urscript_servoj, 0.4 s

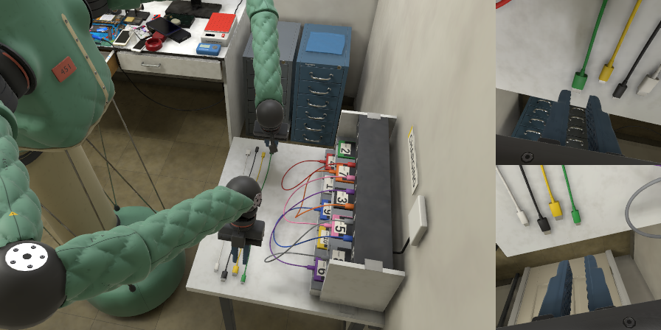R joints 99 47 -125 114 -104 78 -22, 681 -299 123, 0 -31 -95, 100 3 0, 16. L joints 84 39 -114 109 -109 83 -11, 670 194 53, -2 31 -95, -100 -6 0, 19. Torso joints 802. Base. Camera 842 -772 1080, -17 63 -76, 97 23 -3
servoj([1.7215, 0.8246, -2.1790, 1.9820, -1.8211, 1.3616, -0.3924]) # right
rq_move(219) # right
servoj([1.4677, 0.6787, -1.9907, 1.9075, -1.9000, 1.4511, -0.1855]) # left
rq_move(212) # left
set_torso([0.802])
set_base([0.000, 0.000, 0.0000])

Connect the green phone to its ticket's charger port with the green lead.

servoj([1.6235, 0.7853, -2.1885, 1.9165, -1.8902, 1.2997, -0.3687]) # right
servoj([1.4724, 0.6794, -1.9942, 1.9105, -1.8984, 1.4497, -0.1837]) # left
set_torso([0.801])
set_base([0.000, 0.000, -0.0001])
